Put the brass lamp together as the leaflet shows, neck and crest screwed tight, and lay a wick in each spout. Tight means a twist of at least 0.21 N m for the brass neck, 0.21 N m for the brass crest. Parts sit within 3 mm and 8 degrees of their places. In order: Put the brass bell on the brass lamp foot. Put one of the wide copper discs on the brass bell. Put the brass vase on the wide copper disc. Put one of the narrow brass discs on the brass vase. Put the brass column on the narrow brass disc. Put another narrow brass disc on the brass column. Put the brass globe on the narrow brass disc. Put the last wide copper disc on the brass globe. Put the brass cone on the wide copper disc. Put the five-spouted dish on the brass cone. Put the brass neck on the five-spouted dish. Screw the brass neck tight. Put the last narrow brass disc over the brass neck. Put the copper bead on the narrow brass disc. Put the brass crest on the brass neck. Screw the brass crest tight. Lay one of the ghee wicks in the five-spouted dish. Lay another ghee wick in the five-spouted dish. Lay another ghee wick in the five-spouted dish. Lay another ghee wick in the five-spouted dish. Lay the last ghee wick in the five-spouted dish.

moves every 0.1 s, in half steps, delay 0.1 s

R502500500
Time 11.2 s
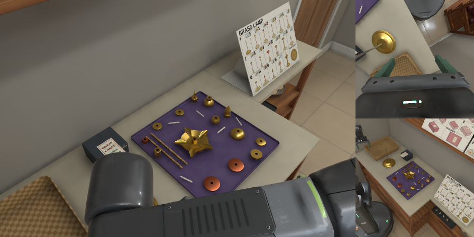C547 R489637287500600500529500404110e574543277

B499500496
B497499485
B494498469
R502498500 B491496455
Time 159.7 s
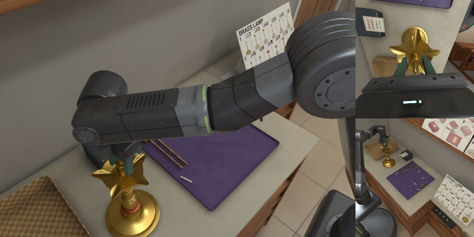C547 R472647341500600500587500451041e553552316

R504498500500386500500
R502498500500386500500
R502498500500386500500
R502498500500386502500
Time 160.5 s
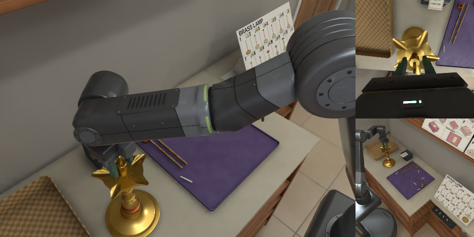C547 R472647341500600500558500582041e554551316

hold
hold
hold
hold
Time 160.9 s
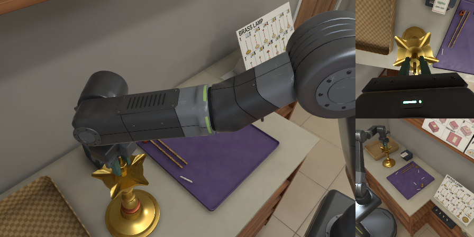C547 R472647341500600500548500588026e554552316

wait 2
R502498502500514500500
R502498502500538500500
R502498502500568500500
R502498502500594500500
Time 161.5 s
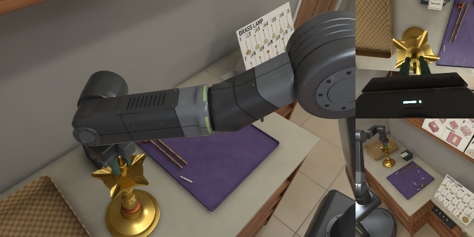C547 R472647341500600500563500577025e553552316

R504498500500610500500
R504498502500614500500
R504500502500614502500
R504500502500614502500
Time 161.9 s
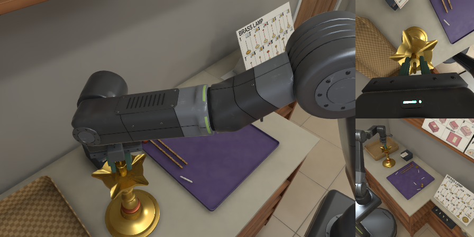C547 R472647341500600500600500510025e553552316

R504500502500616502500
R504500502500616500500
R504500502500614500500
R504500502500614500500
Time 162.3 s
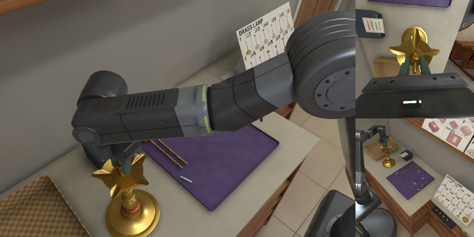C547 R472647341500600500573500432025e553552316

R504500502500614500500
R504500502500614500500
R504500502500614500500
R504500500500614500500
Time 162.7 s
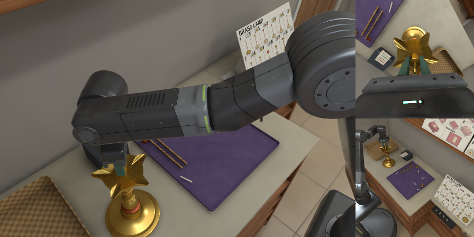C547 R472647341500600500498500400025e553552316

R504500500502614500500
R504500500500614500500
R504500502500614500500
R504500502500614500500
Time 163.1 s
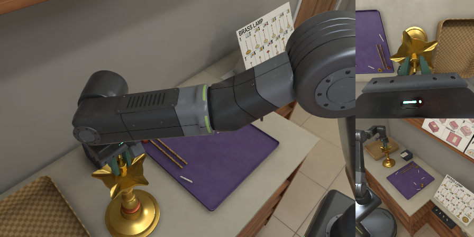C547 R472647341500600500425500434025e553552316

R504500502500614500500
R504500500500614500500
R504500500500614500500
R504500500500614500500
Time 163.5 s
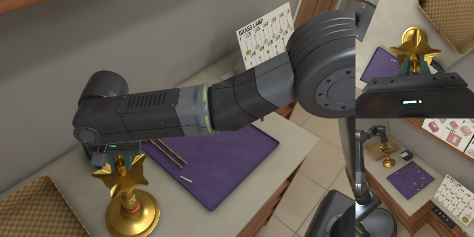C547 R472647341500600500401500512025e554552316

R504500500500614500500
R504500500500614500500
R504500500500604500500
R504500500500584500500
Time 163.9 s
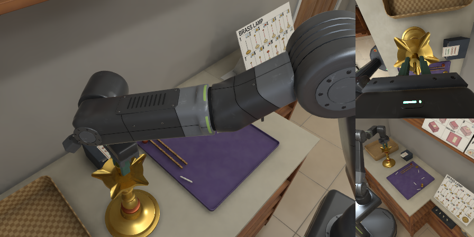C547 R472647341500600500442500582025e554552316

R504500500500554500500
R502500500500524500500
hold
hold
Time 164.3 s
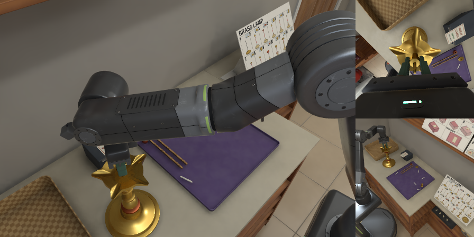C547 R472647341500600500472500596025e554552316

R502500500500500500516
hold
hold
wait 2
R504496500
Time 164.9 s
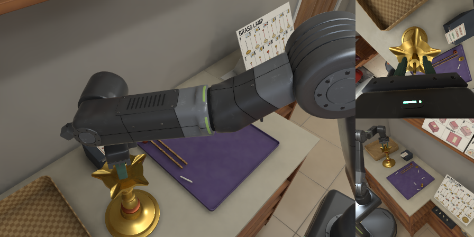C547 R472647341500600500472500596041e553552316

R504496500500496500500
R504498500500474500500
R502498500500448500500
R504498500500418500500
